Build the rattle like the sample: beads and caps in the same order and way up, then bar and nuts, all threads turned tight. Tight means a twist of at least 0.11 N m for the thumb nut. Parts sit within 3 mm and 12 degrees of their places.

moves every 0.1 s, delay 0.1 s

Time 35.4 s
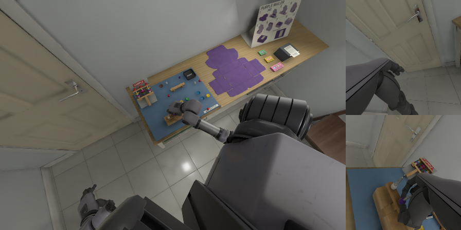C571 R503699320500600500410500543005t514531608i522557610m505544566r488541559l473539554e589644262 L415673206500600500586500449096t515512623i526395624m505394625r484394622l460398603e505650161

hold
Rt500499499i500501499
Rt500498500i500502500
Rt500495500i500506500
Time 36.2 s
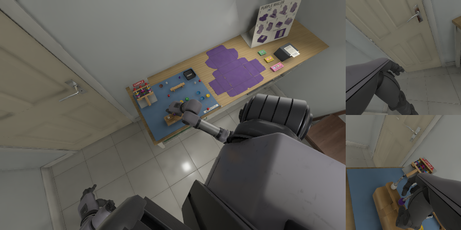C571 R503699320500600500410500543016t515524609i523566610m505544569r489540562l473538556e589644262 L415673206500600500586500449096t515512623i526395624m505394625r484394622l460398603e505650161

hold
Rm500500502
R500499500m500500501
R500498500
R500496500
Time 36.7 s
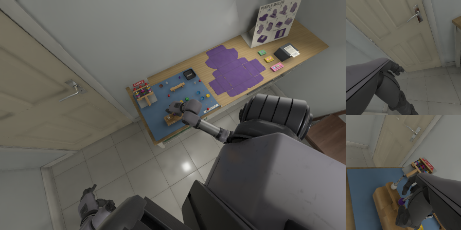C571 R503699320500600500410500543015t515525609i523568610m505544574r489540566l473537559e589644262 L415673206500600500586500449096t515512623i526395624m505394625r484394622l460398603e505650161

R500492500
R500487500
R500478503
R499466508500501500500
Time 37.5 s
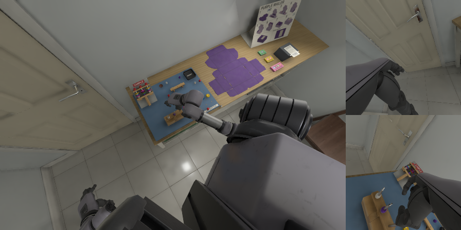C571 R501680331500600500414500551015t516525609i523568610m505544574r489540566l473537559e591644281 L415673206500600500586500449096t515512623i526395624m505394625r484394622l460398603e505650161

R491506552500512500500
R491514552500512500500
R492520550501511500500
R492524548501511500500
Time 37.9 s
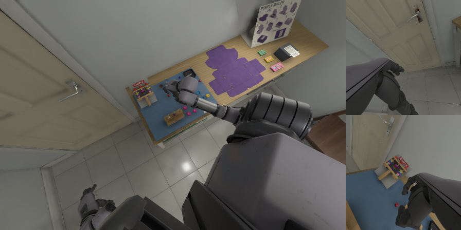C571 R497683350500600499423501564015t516525609i523568610m505544574r489540566l473537559e586643295 L415673206500600500586500449096t515512623i526395624m505394625r484394622l460398603e505650161

R492527547501512500500
R491528546501512500500
R491530545501511500500
R492531544501511500500
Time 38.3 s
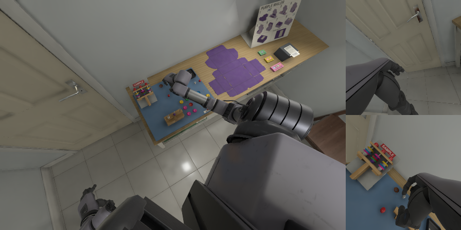C571 R494693371500600499435501576015t516525609i523568610m505544574r489540566l473537559e574644303 L415673206500600500586500449096t515512623i526395624m505394625r484394622l460398603e505650161

R493532541501511500500
R493531538501510500500
R494526530501507500500
R495518520501504500500
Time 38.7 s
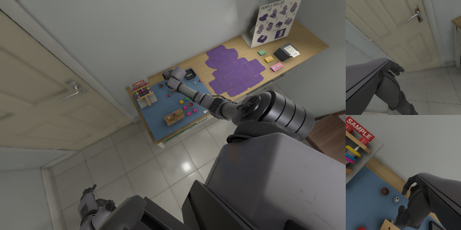C571 R491706390500600499448501585015t516525609i523568610m505544574r489540566l473537559e557643309 L415673206500600500586500449096t515512623i526395624m505394625r484394622l460398603e505650161

R497512511
R498508506
R499505503
hold
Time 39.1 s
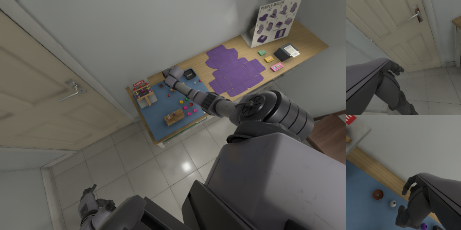C571 R489712396500600500451500587015t516525609i523568610m505544574r489540566l473537559e548641313 L415673206500600500586500449096t515512623i526395624m505394625r484394622l460398603e505650161

hold
hold
hold
hold
R498507498
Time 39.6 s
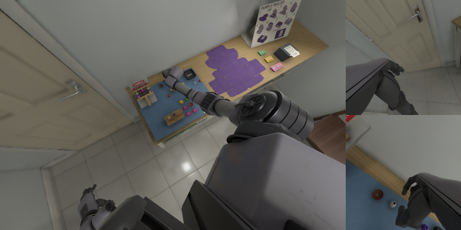C571 R489712397500600500451500587015t516525609i523568610m505544574r489540566l473537559e548641313 L415673206500600500586500449096t515512623i526395624m505394625r484394622l460398603e505650161

R496514497
R496517497
R498516498
R499514499
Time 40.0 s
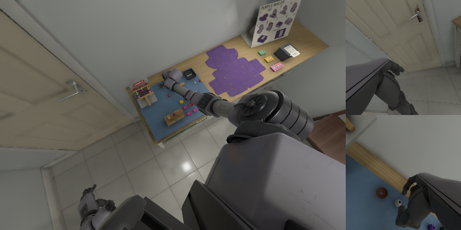C571 R488718396500600500451500587015t516525609i523568610m505544574r489540566l473537559e545641312 L415673206500600500586500449096t515512623i526395624m505394625r484394622l460398603e505650161

R499511499
R500506500
R501504501
hold
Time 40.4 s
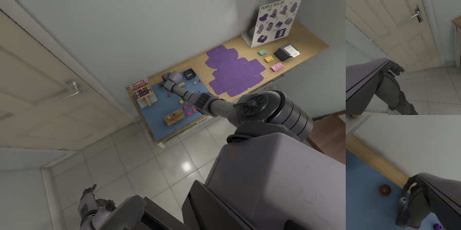C571 R488722395500600500451500587015t516525609i523568610m505544574r489540566l473537559e541640313 L415673206500600500586500449096t515512623i526395624m505394625r484394622l460398603e505650161

hold
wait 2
Rt500503500i500496500
Rt500504500i500495500
Rt500504500i500495500
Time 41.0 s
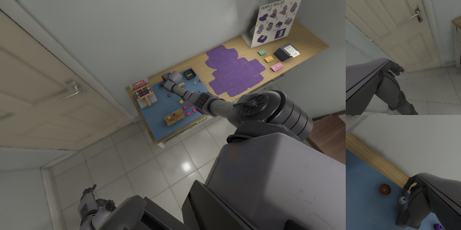C571 R488722395500600500451500587013t516527609i523566610m505544574r489540566l473537559e540640313 L415673206500600500586500449096t515512623i526395624m505394625r484394622l460398603e505650161

Rt500503500i500495500
Ri500495500
Rt500502500i500495500
Rt500503500i500495500
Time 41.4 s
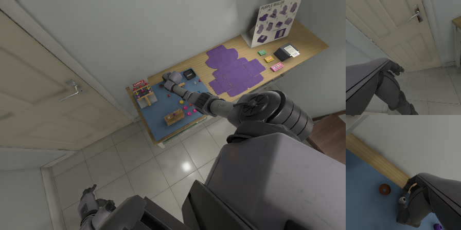C571 R488722395500600500451500587007t516530609i522560610m505544574r489540566l473537559e540640313 L415673206500600500586500449096t515512623i526395624m505394625r484394622l460398603e505650161

Rt500504500i500497500
Rt500501499i500498499
Rt501502498i500497498m500500497r500500497l500500498
R500499500
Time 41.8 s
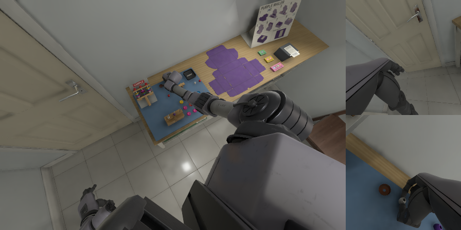C571 R488722395500600500451500587004t515532609i522558610m505544574r489540566l473537559e540640313 L415673206500600500586500449096t515512623i526395624m505394625r484394622l460398603e505650161

R500497500t501504498i500495498m500500497r500500497l500500497
R500494500m500500497r500500497
R500490500
R500485500t500504499m500500497r500501497l500501498
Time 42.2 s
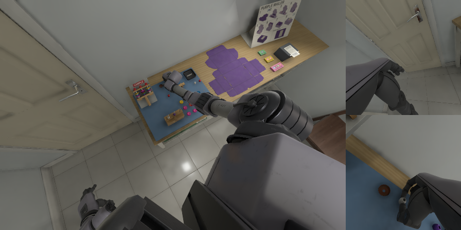C571 R488720395500600500451500587004t516531608i522556610m505544570r489540561l473537556e543640312 L415673206500600500586500449096t515512623i526395624m505394625r484394622l460398603e505650161

R500478500
R500477500
R500481500
R500487500t501504499m500500499l500501499
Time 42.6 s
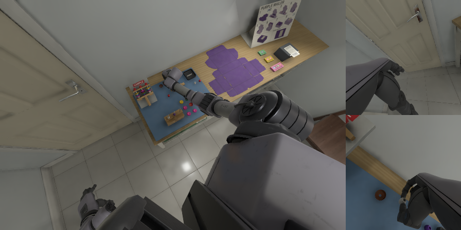C571 R488712395500600500451500587004t515531608i522556610m505544568r488541559l473538554e547641312 L415673206500600500586500449096t515512623i526395624m505394625r484394622l460398603e505650161

hold
hold
hold
B496500500
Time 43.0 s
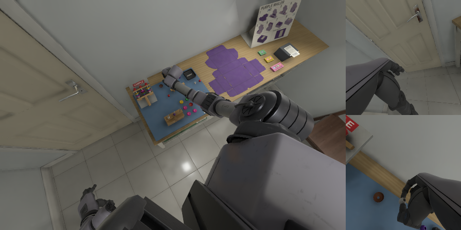C571 R488709395500600500451500587004t515531608i522556610m505544567r488541559l473539554e549641312 L415673206500600500586500449096t515512623i526395624m505394625r484394622l460398603e505650161

B485501500
B470502500
B455502500
B448503500
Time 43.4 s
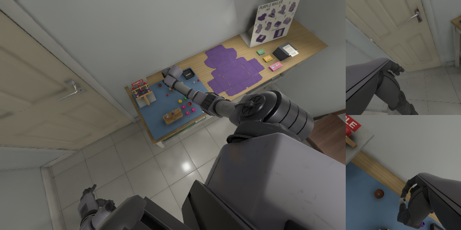C571 R490709394499600500451500587004t515531608i522556610m505544567r488541559l473539553e552641311 L417673204500600500586500449096t515512623i526395624m505394625r484394622l460398603e508650159

B444503501
B450503501
B460502500
B474501500
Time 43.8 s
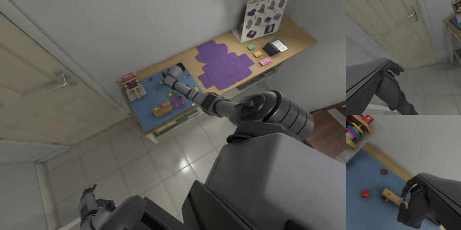C572 R489710389500600500451500587004t515531608i522556610m505544567r488541559l473539553e549642306 L415674200500600500586500449096t515512623i526395624m505394625r484394622l460398603e504651155

hold
hold
hold
hold
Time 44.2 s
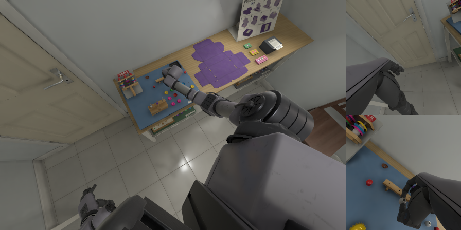C572 R489709394499600500453500588004t515531608i522556610m505544567r488541559l473539553e548641309 L411673206500600500585500447096t515512623i526395624m505394625r484394622l460398603e500650159

hold
hold
R499499499
R500496493
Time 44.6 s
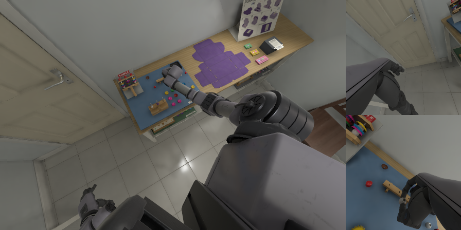C572 R489709394500600500453500588004t515531608i522556610m505544567r488541559l473539553e548641309 L411673206500600500585500447096t515512623i526395624m505394625r484394622l460398603e500650159

R499491485500499499500
R498484473500493499500
R497478463500487500500
R497474456500482500500
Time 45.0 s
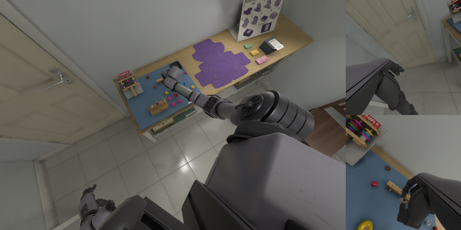C572 R488703385500600501447500585004t515531608i522556610m505544567r488541559l473539553e557644303 L411673206500600500585500447096t515512623i526395624m505394625r484394622l460398603e500650159

R496472453499479500500
R495470451499477500500
R496471453499478500500
R497472455499479500500
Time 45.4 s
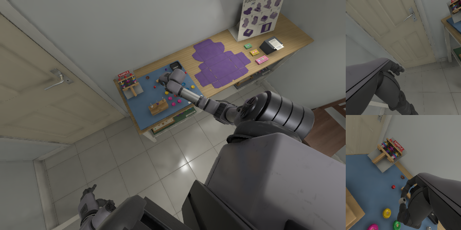C572 R487693368500600501427500568004t515531608i522556610m505544567r488541559l473539553e566645298 L411673206500600500585500447096t515512623i526395624m505394625r484394622l460398603e500650159

R497475459499481500500
R497481469499486500500
R497487479499492500500
R499493488498496500500
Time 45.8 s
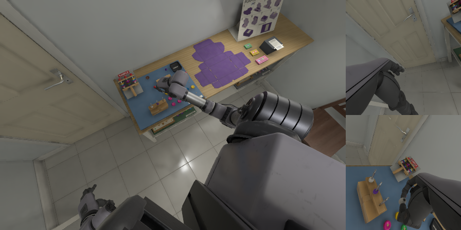C572 R485682351500600501412500547004t515531608i522556610m505544567r488541559l473539553e572646293 L411673206500600500585500447096t515512623i526395624m505394625r484394622l460398603e500650159

R500496493
R500498497
hold
hold
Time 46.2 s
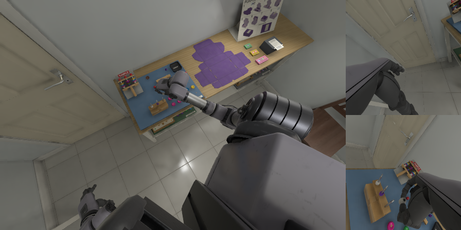C572 R485680347500600500410500544004t515531608i522556610m505544567r488541559l473539553e573646292 L411673206500600500585500447096t515512623i526395624m505394625r484394622l460398603e500650159

hold
hold
R498501496
R496501493
R495502492
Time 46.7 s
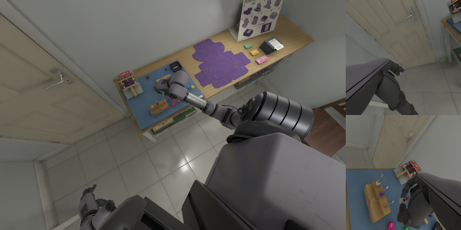C572 R485680347500600500410500544004t515531608i522556610m505544567r488541559l473539553e572646292 L411673206500600500585500447096t515512623i526395624m505394625r484394622l460398603e500650159

R497503494
R499504496
R500505498
R500506500
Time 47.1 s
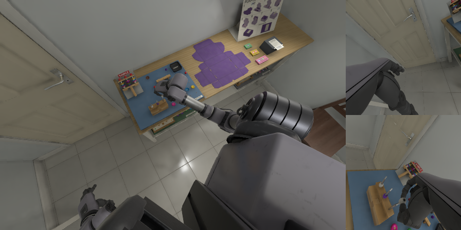C572 R483682344500600500410500544004t515531608i522556610m505544567r488541559l473539553e570648288 L411673206500600500585500447096t515512623i526395624m505394625r484394622l460398603e500650159

R500507500
R500508500
R500509500
R500508500
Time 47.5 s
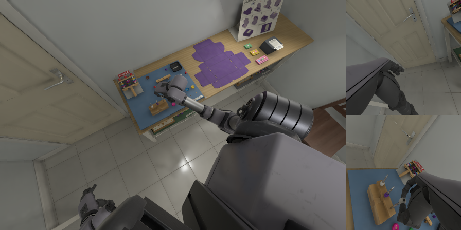C572 R483684344500600500410500544004t515531608i522556610m505544567r488541559l473539553e569648287 L411673206500600500585500447096t515512623i526395624m505394625r484394622l460398603e500650159

R499506500
R499504500
hold
hold
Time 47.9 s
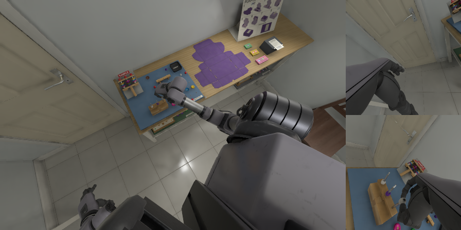C572 R483687344500600500410500544004t515531608i522556610m505544567r488541559l473539553e569648286 L411673206500600500585500447096t515512623i526395624m505394625r484394622l460398603e500650159

hold
R500510500
R500520500
R500523499
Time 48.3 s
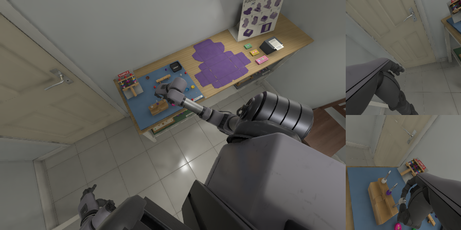C572 R483690344500600499410501544004t515531608i522556610m505544567r488541559l473539553e569648285 L411673206500600500585500447096t515512623i526395624m505394625r484394622l460398603e500650159

R500520500
R500516500
R500510500
R500504500
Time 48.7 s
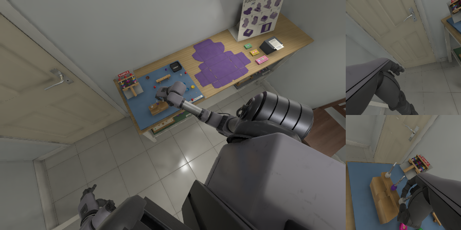C572 R483698344500600499410501544004t515531608i522556610m505544567r488541559l473539553e567649283 L411673206500600500585500447096t515512623i526395624m505394625r484394622l460398603e500650159

R501501500501500500500
hold
R500500500
hold
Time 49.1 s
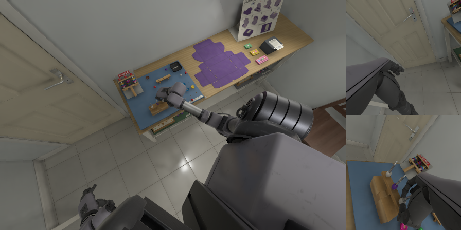C572 R483699344500600500410500544004t515531608i522556610m505544567r488541559l473539553e568649283 L411673206500600500585500447096t515512623i526395624m505394625r484394622l460398603e500650159

hold
hold
R499500501
hold
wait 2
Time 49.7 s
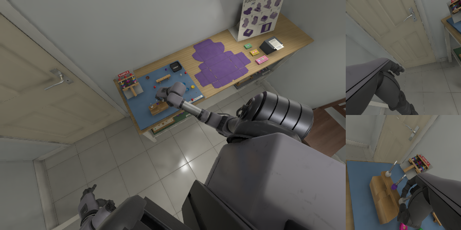C572 R483699344500600500410500544004t515531608i522556610m505544567r488541559l473539553e567649283 L411673206500600500585500447096t515512623i526395624m505394625r484394622l460398603e500650159

Rt502503499i500497498
Rt501501500i500499500
Rt500499500i500501500
hold
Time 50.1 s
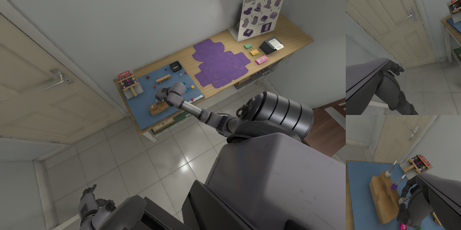C572 R483699344500600500410500544004t516531609i522557610m505544567r488541559l473539553e567649283 L411673206500600500585500447096t515512623i526395624m505394625r484394622l460398603e500650159

R500499500t499499500i500501500
Rt500499500i500501500
R500497500t500497500i500503500
R500495500t500494500i501508500m500500502r500499502l500499502
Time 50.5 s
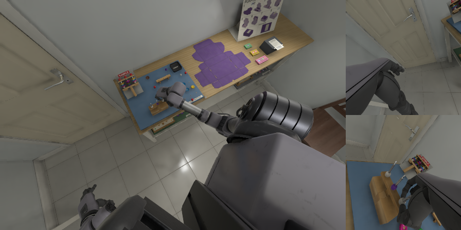C572 R483699344500600500410500544006t515529609i522558610m505544567r488541559l473539553e567649283 L411673206500600500585500447096t515512623i526395624m505394625r484394622l460398603e500650159

R500492504t500491501i501511500m500500505r500499504l500499504
R502491510t500491499i501512499m500500506r500499505l500499504
R505491524t501494499m500500505r500500504l500499504
R511495535r500500503
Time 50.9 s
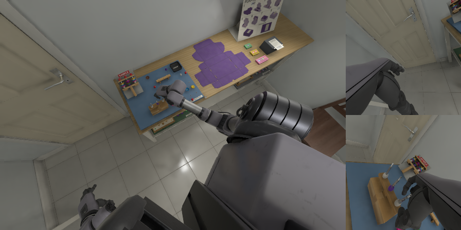C572 R483696346500600500410500544020t515521609i523569610m505543571r489540563l473538557e568648286 L411673206500600500585500447096t515512623i526395624m505394625r484394622l460398603e500650159

R522506537t501500500i500502500
R532519530500501500500t500501500m500500501
R539528515
R542531502
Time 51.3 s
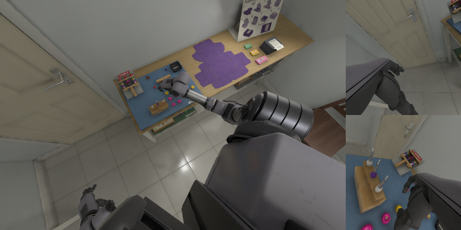C572 R492698360500600500410500544024t516519608i523573609m505543574r489540566l473537559e576643298 L411673206500600500585500447096t515512623i526395624m505394625r484394622l460398603e500650159

R540528492500501500500
R536522486
R527515486
R517508490
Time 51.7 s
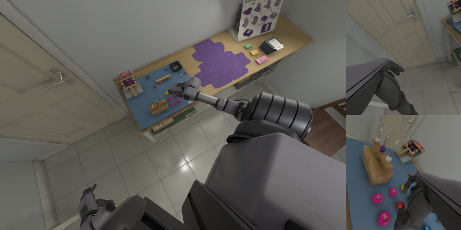C572 R509709358500600500411500545024t516519608i523574609m505543574r489540566l473537559e589638297 L411673206500600500585500447096t515512623i526395624m505394625r484394622l460398603e500650159

R509503494
R506502495
hold
hold
